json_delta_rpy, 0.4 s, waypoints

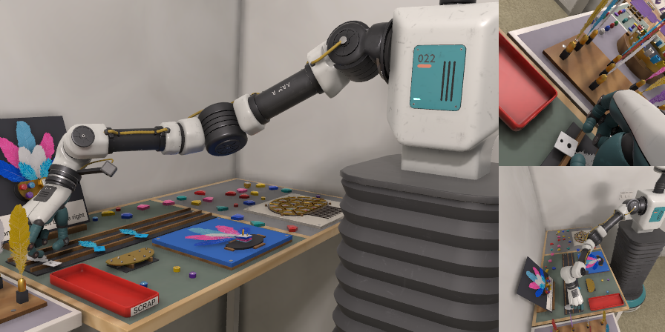R 449 -608 28, 0 0 -100, 97 26 0, 15, tips 17 25 107, 18 68 108, 7 43 74, -10 40 66, -21 39 59. Base. Camera 960 269 391, -78 -59 -18, -61 79 4

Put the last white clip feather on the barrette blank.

{"arm": {"position": {"x": 0.5, "y": 0.4, "z": -21.3}, "rotation": {"roll": -0.1, "pitch": 0.1, "yaw": 0.0}, "thumb": {"thumb_x": 0.2, "thumb_y": 0.1, "thumb_z": 0.3}, "index": {"index_x": 0.0, "index_y": 0.1, "index_z": 0.0}, "middle": {"middle_x": 0.0, "middle_y": 0.5, "middle_z": -0.7}, "ring": {"ring_x": -0.1, "ring_y": 0.5, "ring_z": -0.5}, "little": {"little_x": 0.3, "little_y": 0.0, "little_z": 0.1}}, "base": {"forward": -0.2, "left": 0.0, "turn_left": 0.0}}
